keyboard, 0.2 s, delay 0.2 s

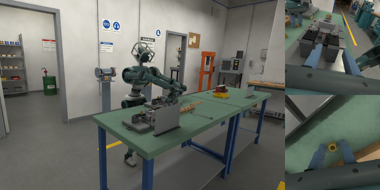R 288 488 1490, -1 100 0, 95 1 32, 36. L 361 404 1824, -74 20 -64, -65 1 76, 48. Base. Camera 502, 1 23 97, 100 -3 0

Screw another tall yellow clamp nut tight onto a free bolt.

R> x36
